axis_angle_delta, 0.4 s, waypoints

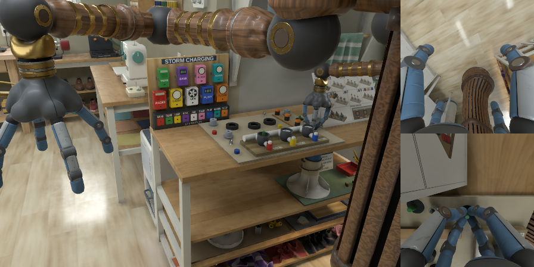R 482 -650 33, 0 0 -100, -43 90 0, 9, tips 0 -14 180, 15 0 181, 0 14 181, -14 0 180. L 375 624 327, -1 0 -100, 100 -1 -1, 195, tips 0 110 179, 110 0 179, 0 -110 179, -110 0 179. Camera -231 768 639, 68 -60 -41, -66 -75 0

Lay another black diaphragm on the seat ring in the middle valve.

right position: 0.0 0.0 0.2; rotation: 0.18 0.62 -0.77 0.2; gripper: 0.0; thumb: 0.0 0.7 -0.4; index: -1.2 0.0 -0.6; middle: 0.0 -1.0 -0.6; ring: 0.9 0.0 -0.6
left position: 0.0 0.0 0.0
